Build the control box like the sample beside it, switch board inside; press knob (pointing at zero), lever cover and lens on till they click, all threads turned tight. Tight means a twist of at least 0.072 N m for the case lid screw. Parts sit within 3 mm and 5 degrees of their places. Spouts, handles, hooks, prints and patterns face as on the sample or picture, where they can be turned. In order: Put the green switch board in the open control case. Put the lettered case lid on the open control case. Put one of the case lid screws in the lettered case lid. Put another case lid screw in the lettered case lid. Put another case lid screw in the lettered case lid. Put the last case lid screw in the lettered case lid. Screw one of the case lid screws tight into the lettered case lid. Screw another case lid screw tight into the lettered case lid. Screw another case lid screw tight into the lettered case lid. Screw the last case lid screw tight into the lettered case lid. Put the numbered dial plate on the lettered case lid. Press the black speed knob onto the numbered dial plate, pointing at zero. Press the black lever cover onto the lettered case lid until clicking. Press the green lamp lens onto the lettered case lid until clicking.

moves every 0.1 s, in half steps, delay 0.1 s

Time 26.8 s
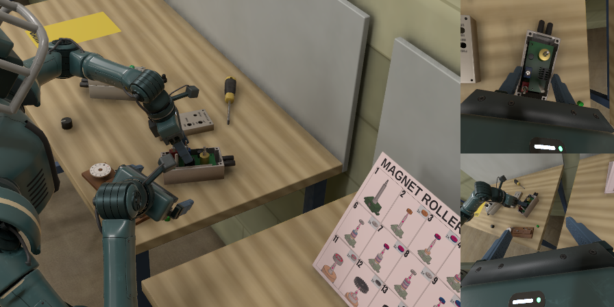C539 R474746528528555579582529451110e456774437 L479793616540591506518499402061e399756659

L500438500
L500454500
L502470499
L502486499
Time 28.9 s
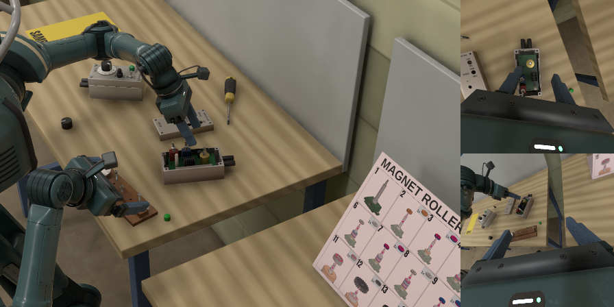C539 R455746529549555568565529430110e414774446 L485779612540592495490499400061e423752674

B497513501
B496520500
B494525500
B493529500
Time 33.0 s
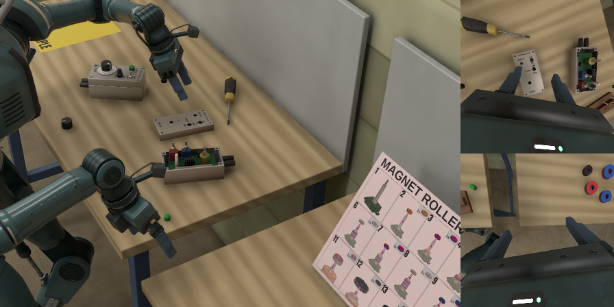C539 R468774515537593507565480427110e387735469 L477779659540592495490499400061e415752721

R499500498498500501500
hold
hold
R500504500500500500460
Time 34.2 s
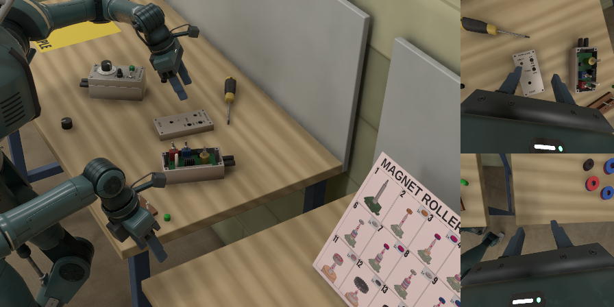C539 R468778514537593506565479427049e386735469 L477779659540592495490499400061e415752721

R500500500500500500460
R500500500500500500465
L500502500500498500531
L500506500499496503500
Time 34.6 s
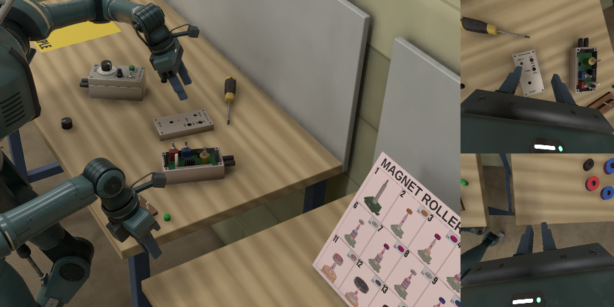C539 R468778514537593506565479427013e386735469 L477779659540592495491499400061e415752721

L498514501498494508500
L499522503496488514500
L499530503496482518500
L497538504497478523500
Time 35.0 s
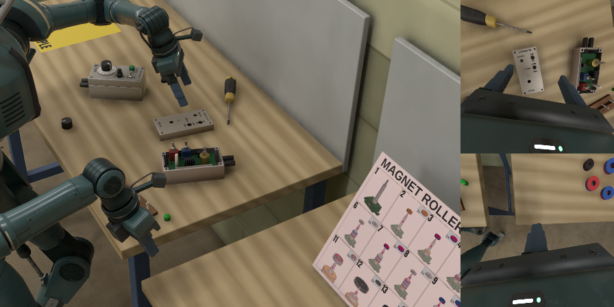C539 R468778514537593506565479427000e386735469 L477783659532595496500496400092e417754719

L497542504496476525500
L497542504496474525500
L497542504497474524500
L497542504500474525500
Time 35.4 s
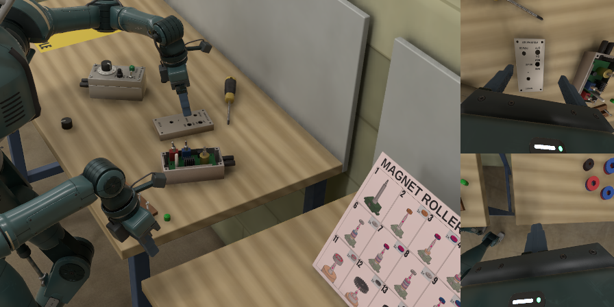C539 R468778514537593506565479427000e386735469 L476791660516599497517495402092e419757716

L497538504503478521500
L498534501502482515500
L498526501501488511500
L498518501501494506500
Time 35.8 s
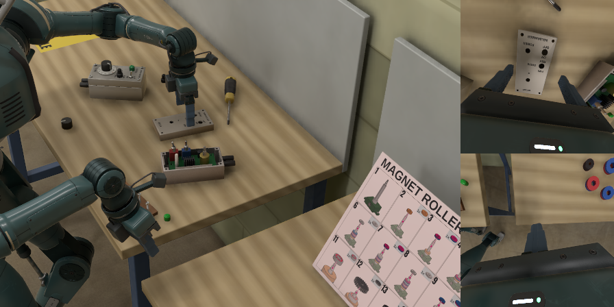C539 R468778514537593506565479427000e386735469 L476799660502600499533499405092e422760712

L500510500
hold
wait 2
L500500500500498500500
L499500503
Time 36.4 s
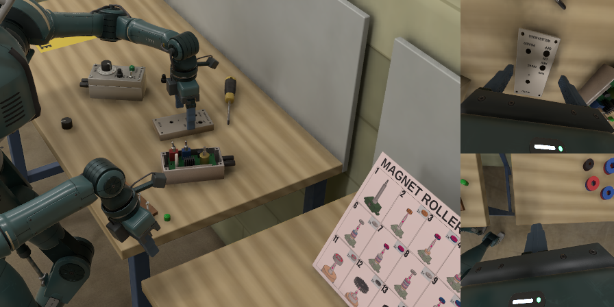C539 R468778514537593506565479427000e386735469 L476801660500600500534500406092e422761712

L497502504
L497502502
L497504502
L496504505500498500500
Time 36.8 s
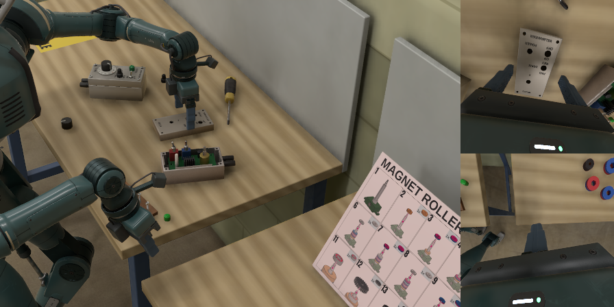C539 R468778514537593506565479427000e386735469 L475801661500600500535500406092e422761712

L496508505
L496512505
L497520504
L497526504
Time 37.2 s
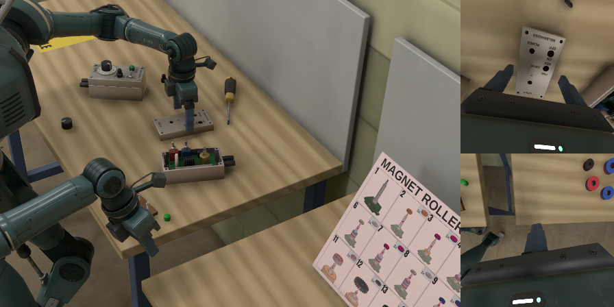C539 R468778514537593506565479427000e386735469 L474803661500600500536500407092e420761713

L499528503
L500526500
L500518500
L500510500
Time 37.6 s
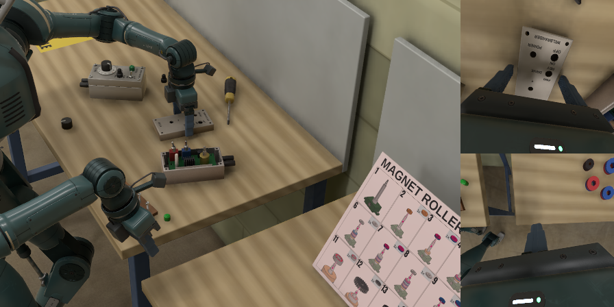C539 R468778514537593506565479427000e386735469 L474809662500600500536500407092e419763713

L500504500
hold
L500500500500500500493
hold
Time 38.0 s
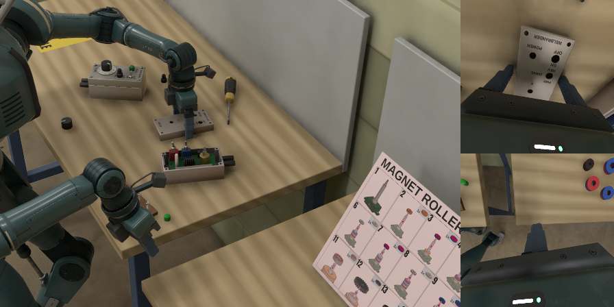C539 R468778514537593506565479427000e386735469 L474810662500600500536500407092e419763713

L500500500500498500493
hold
L500500500500500500493
hold
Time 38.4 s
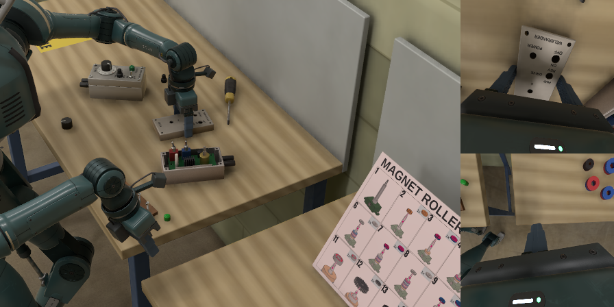C539 R468778514537593506565479427000e386735469 L474810662500600500536500407076e419764713

L500500500500500500493
hold
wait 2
L500496500
L500492500
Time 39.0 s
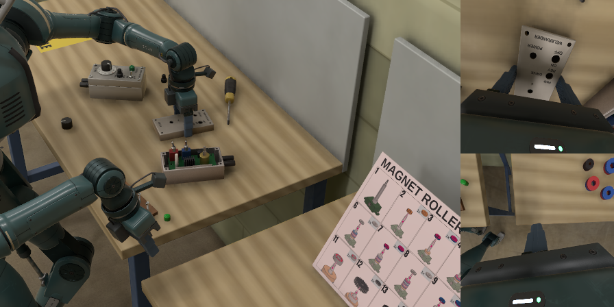C539 R468778514537593506565479427000e386735469 L474810662500600500536500407076e419764713

L500484500
L500478500500502500500
L501474497500506500500
L500474496500512500500
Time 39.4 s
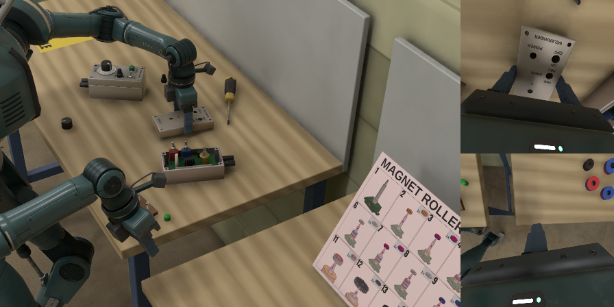C539 R468778514537593506565479427000e386735469 L474806662500600500534500406076e420762713

L501476493500522500500
L502482492500526500500
L502490495500518500500
hold
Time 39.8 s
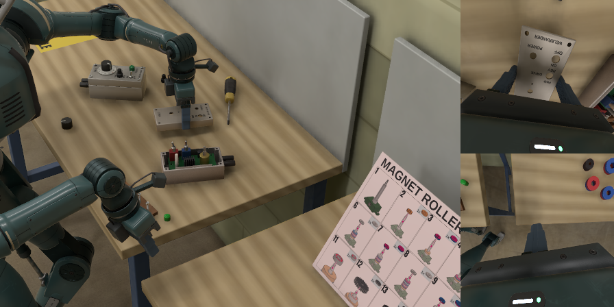C539 R468778514537593506565479427000e386735469 L474802660500600500520500402076e421761713

hold
L500494496500516500500
L501490490500532500500
L502488487500538500500
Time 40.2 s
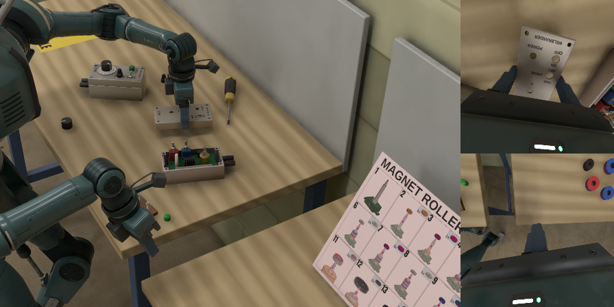C539 R468778514537593506565479427000e386735469 L474801659500600500508500400076e422760712

L502488487500538500500
L502486487500538500500
L502486487500538500500
L503486489500538500500
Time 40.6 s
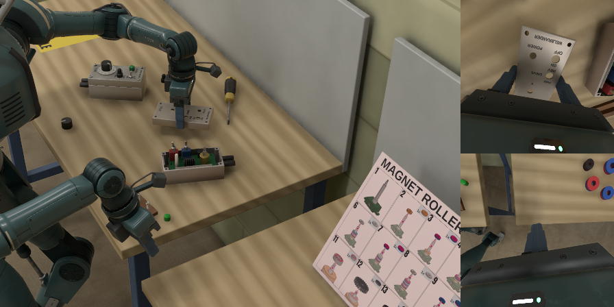C539 R468778514537593506565479427000e386735469 L475799657500600500483500402076e423759711

L501488490500538500500
L500488488500538500500
L502488487500538500500
L502488487500538500500
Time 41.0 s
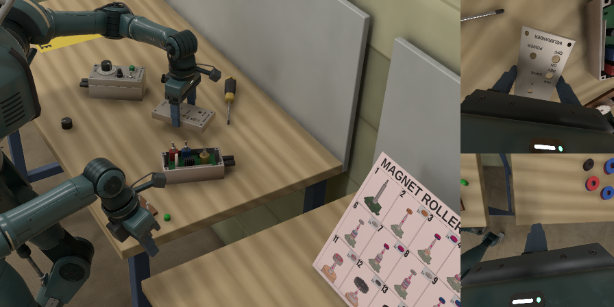C539 R468778514537593506565479427000e386735469 L475797655500600500455500411076e425758710

L502488487500538500500
L502486487500538500500
L501488490500538500500e508474502
L501488490500538500500e508472502
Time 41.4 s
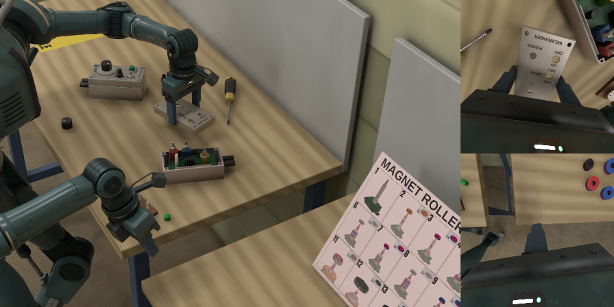C539 R468778514537593506565479427000e386735469 L476794652500600500431500427076e428757708

L503486489500536500500
L502488487498538501500
L502488487500538500500
L500488488500538500500
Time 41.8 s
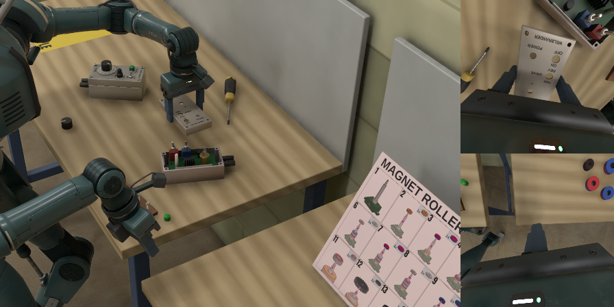C539 R468778514537593506565479427000e386735469 L476792650500600500413500450076e430753708

L500486488500538500500
L503486489500538500500
L502488487500538500500
L502488487500538500500e510478497
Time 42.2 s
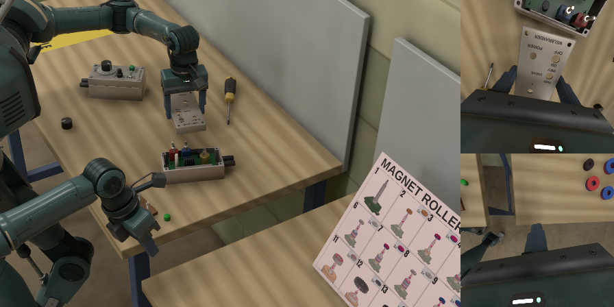C539 R468778514537593506565479427000e386735469 L476789647500600500402500480076e432751705

L502486487500538500500e509472500
L503486489500538500500
L503488489500538500500
L500490488500536500500
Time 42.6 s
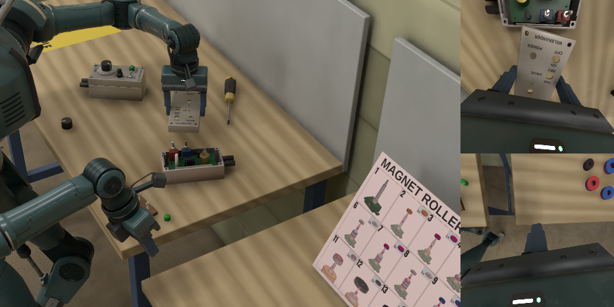C539 R468778514537593506565479427000e386735469 L477786644500600500400500509076e434747704

L500488488500538500500
L502490487500538500500
L502492487500538500500
L503496485500538500500
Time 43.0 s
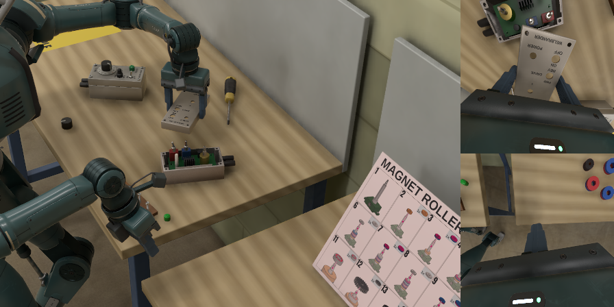C539 R468778514537593506565479427000e386735469 L477784642500600500407500537076e436746703

L503496485500538500500
L503498485500538500500
L502498483500538500500
L502498483500538500500
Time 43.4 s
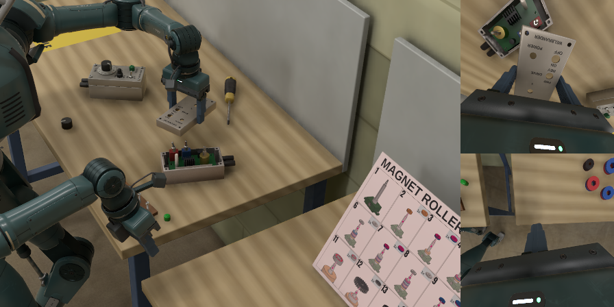C539 R468778514537593506565479427000e386735469 L478784639500600500419500559076e437746701

L503498485500538500500
L503500485500538500500
L502500483500538500500
L502498483500536500500
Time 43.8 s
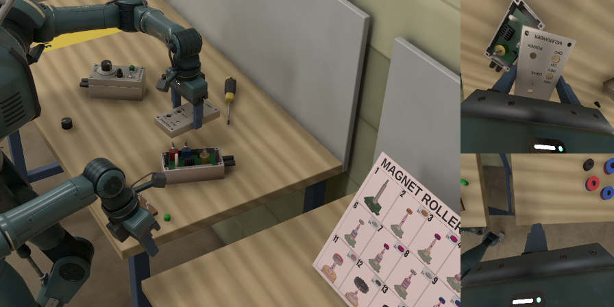C539 R468778514537593506565479427000e386735469 L478784635500600500443500582076e439745697

L503498485500536500500
L504502486500538500500
L503504489500538500500
L502504492500532500500
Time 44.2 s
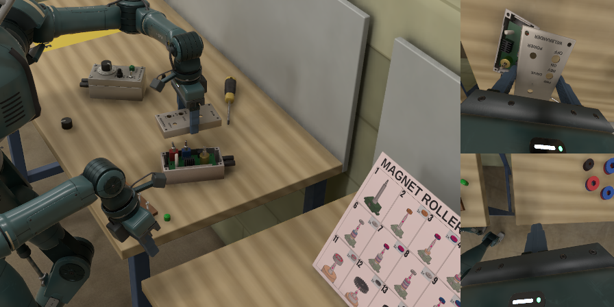C539 R468778514537593506565479427000e386735469 L479785632500600500465500594076e440745695

L500504496499526498500
L498504497499518498500
L499504498500512500500
hold
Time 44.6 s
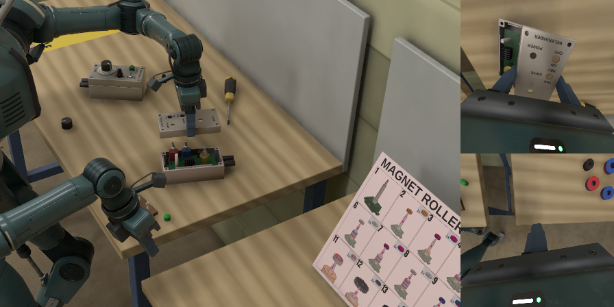C539 R468778514537593506565479427000e386735469 L479786631501600500482500598076e441745695

hold
hold
L502498492
L503498480
L506500465
